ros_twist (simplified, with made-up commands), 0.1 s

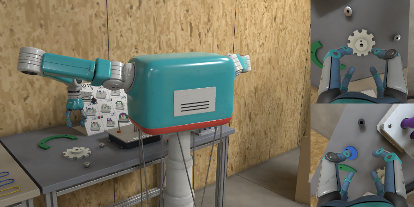R 473 -342 953, -1 0 -100, -10 100 0, 66, tips 0 -40 123, 39 0 123, 0 39 123, -39 0 123. L 279 401 1003, -1 0 -100, -78 -62 1, 59, tips 0 37 123, 37 0 123, 0 -36 123, -36 0 123. Base. Camera -1240 657 1494, 89 -39 -25, -40 -92 0

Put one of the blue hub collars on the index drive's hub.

right_twist: {linear: {x: 0.133, y: -0.070, z: -0.118}, angular: {x: -0.02, y: -0.02, z: 0.40}}
right_gripper: {position: 0.066}
right_thumb: {thumb_x: 0.000, thumb_y: 0.000, thumb_z: 0.000}
right_index: {index_x: 0.000, index_y: 0.000, index_z: 0.000}
right_middle: {middle_x: 0.000, middle_y: 0.000, middle_z: 0.000}
right_ring: {ring_x: 0.000, ring_y: 0.000, ring_z: 0.000}
left_twist: {linear: {x: -0.003, y: 0.000, z: 0.001}, angular: {x: 0.00, y: 0.00, z: 0.00}}
left_gripper: {position: 0.059}
left_thumb: {thumb_x: 0.000, thumb_y: 0.000, thumb_z: 0.000}
left_index: {index_x: 0.000, index_y: 0.000, index_z: 0.000}
left_middle: {middle_x: 0.000, middle_y: 0.000, middle_z: 0.000}
left_ring: {ring_x: 0.000, ring_y: 0.000, ring_z: 0.000}
cmd_vel: {linear: {x: 0.000, y: 0.000}, angular: {z: 0.00}}
